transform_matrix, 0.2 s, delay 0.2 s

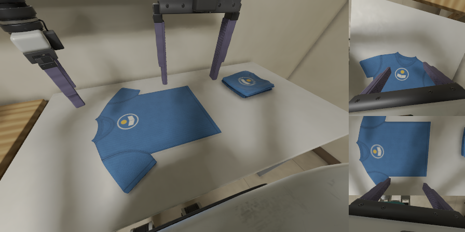R 391 -144 1037, 0 0 -100, -14 -99 0, 114. L 536 184 958, 0 0 -100, 92 39 0, 114. Base. Head -18 47. Camera 146 -25 1181, 65 -21 -73, -31 -95 0
right matrix: 0.991 -0.136 -0.004 0.391 -0.136 -0.991 0.002 -0.144 -0.005 -0.002 -1.000 1.037; gripper: 0.114
left matrix: -0.388 0.922 0.001 0.536 0.922 0.388 0.000 0.184 0.000 0.001 -1.000 0.958; gripper: 0.114
base: 0.000 0.000 0.000
head: -0.313 0.820

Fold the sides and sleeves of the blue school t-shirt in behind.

right matrix: 0.932 -0.362 0.002 0.450 -0.362 -0.932 0.001 -0.176 0.002 -0.001 -1.000 1.013; gripper: 0.105
left matrix: -0.329 0.944 -0.002 0.560 0.944 0.329 0.000 0.179 0.001 -0.002 -1.000 0.948; gripper: 0.105
